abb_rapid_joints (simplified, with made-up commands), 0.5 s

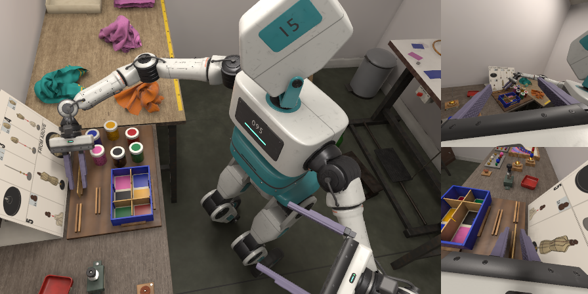R joints 76 47 -84 52 -51 63 -75, 640 -280 54, 28 65 -70, 91 -40 -1, 30. L joints 17 53 43 113 -49 87 -1, 352 295 424, 39 -92 -7, -83 -39 40, 128. Torso joints 314. Base. Camera 646 393 1042, -42 -45 -79, -81 57 10
T_ROB_R: MoveAbsJ [75.9,47.0,-83.8,52.1,-50.6,63.4,-75.5], v10, fine, tool0;
T_ROB_R: g_MoveTo 29.7;
T_ROB_L: MoveAbsJ [17.2,53.4,42.8,113.4,-48.8,86.8,-0.7], v10, fine, tool0;
T_ROB_L: g_MoveTo 128.0;
Set_torso [313.9];
Set_base [0.0,0.0,0.0];

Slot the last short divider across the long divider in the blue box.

T_ROB_R: MoveAbsJ [75.9,47.2,-83.7,52.5,-50.7,63.2,-75.3], v10, fine, tool0;
T_ROB_R: g_MoveTo 0.0;
Set_base [-0.2,0.0,0.0];
